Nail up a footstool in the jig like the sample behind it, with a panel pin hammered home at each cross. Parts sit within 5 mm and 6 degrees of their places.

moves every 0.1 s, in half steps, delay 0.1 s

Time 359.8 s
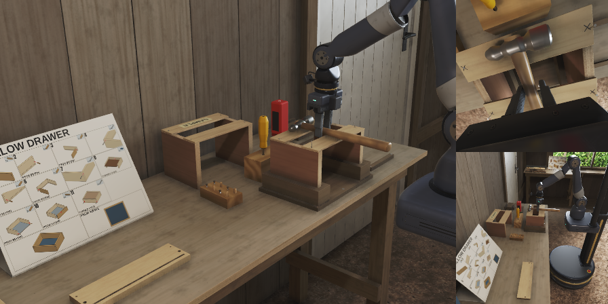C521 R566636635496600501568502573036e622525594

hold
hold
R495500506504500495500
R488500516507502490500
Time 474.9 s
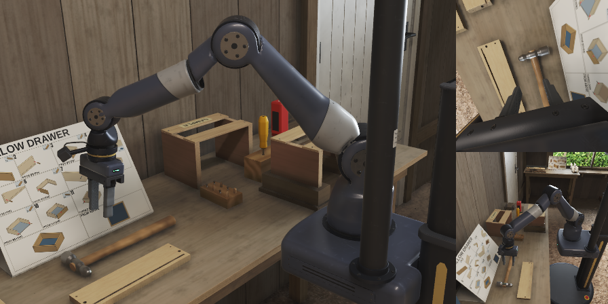C521 R423643537489599490427499569047e505548538

R510466494
R504488497
R502498501
hold
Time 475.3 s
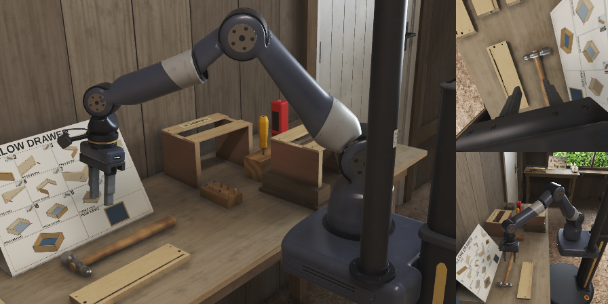C521 R424637536489599490427499569047e508544537

hold
hold
hold
hold
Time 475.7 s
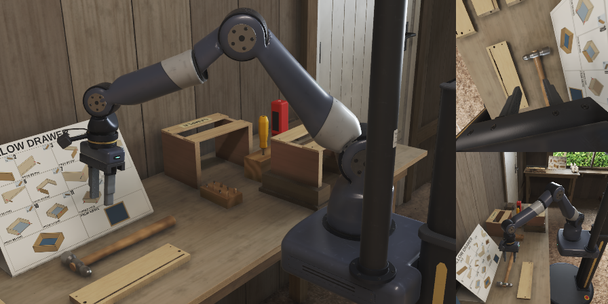C521 R424637536489599490427499569047e508544537

hold
hold
hold
hold
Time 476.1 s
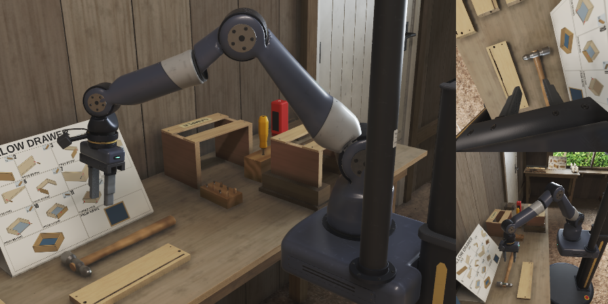C521 R424637536489599490427499569047e508544537

done
